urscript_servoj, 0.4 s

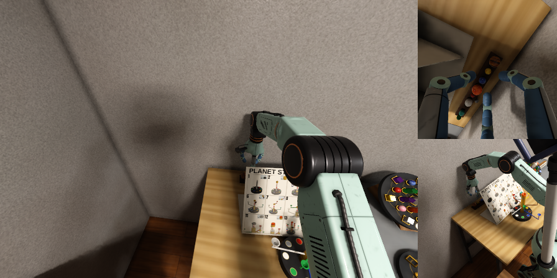R joints -7 45 61 -1 68 9, 620 77 162, -2 0 -100, 100 -2 -2, 48, tips 0 -32 146, 27 16 146, -28 16 146. Torso joints 288. Base. Camera 58 221 733, 79 10 -61, 12 -99 0
servoj([-0.1223, 0.7850, 1.0689, -0.0172, 1.1855, 0.1508])
rq_move(169)
set_thumb([0.000, -0.032, 0.146])
set_index([0.027, 0.016, 0.146])
set_middle([-0.028, 0.016, 0.146])
set_torso([0.288])
set_base([0.000, 0.000, 0.0000])

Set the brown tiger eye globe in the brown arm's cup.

servoj([-0.1333, 0.9399, 0.9929, -0.0138, 1.0975, -0.0414])
set_middle([-0.027, 0.016, 0.146])
